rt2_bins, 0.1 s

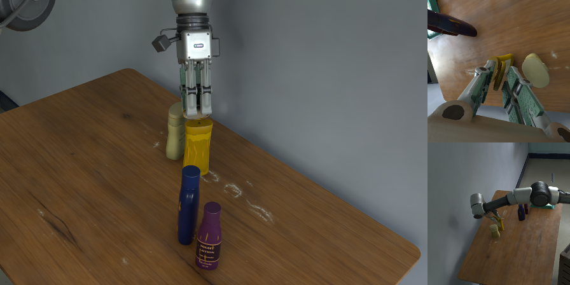R 886 278 154, -3 -41 -91, 6 91 -41, 25. Camera 595 -551 716, 30 74 -60, 94 -32 8

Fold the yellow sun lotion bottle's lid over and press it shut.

0 128 128 128 128 128 128 255
